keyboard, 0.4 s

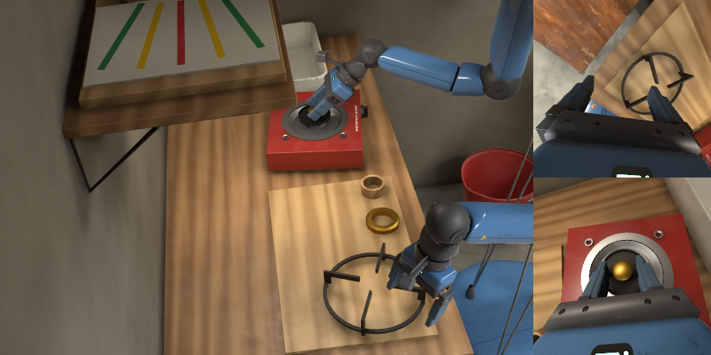R 5 1179 1585, -71 71 0, -1 -1 100, 48. L 166 1143 894, -23 97 3, -60 -16 78, 94. Base. Camera 1291, -7 66 74, 99 10 0

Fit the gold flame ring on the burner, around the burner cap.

R> d2 r15 s2
